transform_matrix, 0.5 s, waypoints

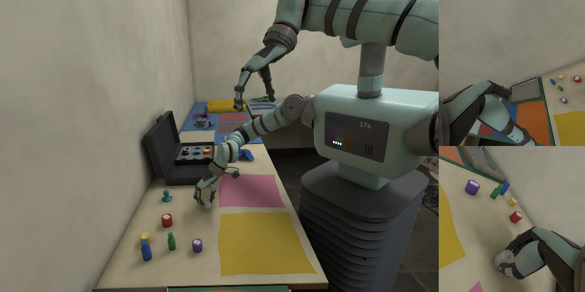R 489 -309 32, 0 0 -100, 97 -25 0, 21, tips 13 21 105, 18 55 106, 3 54 105. L 497 -39 448, 0 0 -100, -100 0 0, 81, tips 13 10 103, 18 -89 104, 3 -90 105. Base. Camera 836 326 548, -51 -77 -38, -82 56 -4
right matrix: 0.251 0.968 0.003 0.489 0.968 -0.251 0.004 -0.309 0.005 0.002 -1.000 0.032; gripper: 0.021; thumb: 0.013 0.021 0.105; index: 0.018 0.055 0.106; middle: 0.003 0.054 0.105
left matrix: 0.000 -1.000 -0.003 0.497 -1.000 0.000 0.002 -0.039 -0.002 0.003 -1.000 0.448; gripper: 0.081; thumb: 0.013 0.010 0.103; index: 0.018 -0.089 0.104; middle: 0.003 -0.090 0.105
base: 0.000 0.000 0.000

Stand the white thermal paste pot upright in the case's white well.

right matrix: 0.314 0.949 0.000 0.475 0.949 -0.314 -0.004 -0.349 -0.004 0.001 -1.000 0.096; gripper: 0.007; thumb: 0.014 0.034 0.101; index: 0.018 0.046 0.102; middle: 0.003 0.051 0.104
left matrix: 0.000 -1.000 -0.003 0.497 -1.000 0.000 0.003 -0.039 -0.003 0.003 -1.000 0.448
